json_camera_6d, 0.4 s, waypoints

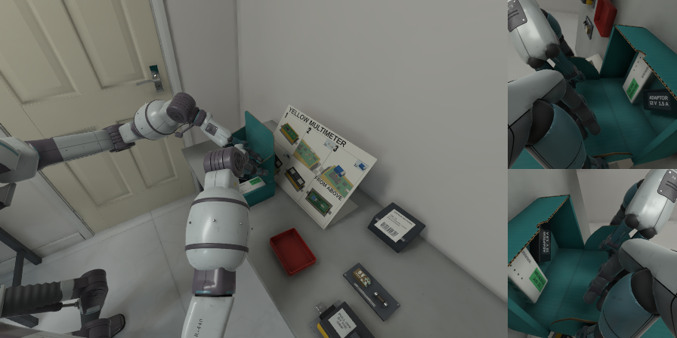R 17 -13 830, 70 26 67, -41 -63 66, 34, tips 21 22 154, 30 76 155, 6 76 155. L -63 -103 928, 59 15 79, -63 -53 57, 36, tips 21 -21 153, 30 -75 155, 6 -79 154. Base. Camera 1516, 1 -73 -68
{"right": {"position": [0.017, -0.013, 0.830], "rotation": [-0.589, 0.737, 0.332, -0.408, -0.626, 0.665], "gripper": 0.034, "thumb": [0.021, 0.022, 0.154], "index": [0.030, 0.076, 0.155], "middle": [0.006, 0.076, 0.155]}, "left": {"position": [-0.063, -0.103, 0.928], "rotation": [-0.507, 0.833, 0.220, -0.626, -0.532, 0.570], "gripper": 0.036, "thumb": [0.021, -0.021, 0.153], "index": [0.030, -0.075, 0.155], "middle": [0.006, -0.079, 0.154]}, "base": [0.000, 0.000, 0.000]}

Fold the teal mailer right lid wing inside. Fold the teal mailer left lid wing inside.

{"right": {"position": [0.009, -0.018, 0.834], "rotation": [-0.557, 0.772, 0.306, -0.484, -0.601, 0.636], "gripper": 0.012, "thumb": [0.022, 0.024, 0.153], "index": [0.030, 0.067, 0.155], "middle": [0.006, 0.067, 0.155]}, "left": {"position": [-0.063, -0.096, 0.920], "rotation": [-0.530, 0.807, 0.260, -0.561, -0.564, 0.606], "gripper": 0.026, "thumb": [0.022, -0.023, 0.153], "index": [0.030, -0.066, 0.155], "middle": [0.006, -0.072, 0.154]}, "base": [0.000, 0.000, 0.000]}
